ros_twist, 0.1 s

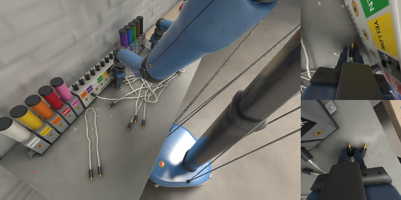R 529 -466 855, 25 -10 -96, -38 -93 0, 24. L 545 0 857, 19 11 -97, 80 -59 9, 24. Base. Camera 99 460 1507, 25 -55 -80, -88 -47 5

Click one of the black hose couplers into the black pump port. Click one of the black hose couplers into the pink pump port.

right_twist: {linear: {x: 0.000, y: 0.000, z: 0.000}, angular: {x: 0.00, y: 0.00, z: 0.00}}
right_gripper: {position: 0.000}
left_twist: {linear: {x: 0.000, y: 0.000, z: 0.000}, angular: {x: 0.00, y: 0.00, z: 0.00}}
left_gripper: {position: 0.000}
cmd_vel: {linear: {x: 0.000, y: 0.000}, angular: {z: 0.00}}
